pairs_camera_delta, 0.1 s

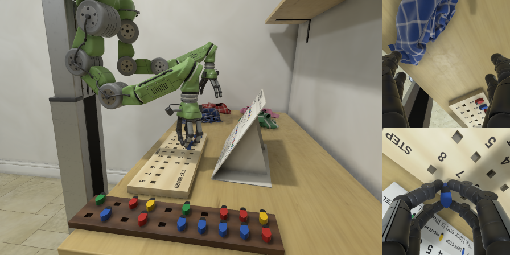R -9 54 872, -2 97 26, -55 -22 81, 5, tips 19 -11 146, 18 10 147, -18 10 146, -18 -11 146. L 104 -199 1431, -1 96 27, 73 19 -65, 126, tips 18 74 147, 18 -74 147, -18 -74 147, -18 74 147. Base. Camera 379, 1 -96 -27

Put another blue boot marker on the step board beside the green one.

R: position x=+10 y=-13 z=+58 rotation rx=+0.8 ry=-20.2 rz=-5.7 grip=-5 thumb thumb_x=+0 thumb_y=+11 thumb_z=-5 index index_x=+0 index_y=-17 index_z=-8 middle middle_x=+0 middle_y=-16 middle_z=-7 ring ring_x=+0 ring_y=+16 ring_z=-8 | L: position x=+0 y=+0 z=+0 | base forward=+0 left=+0 turn_left=+0.0
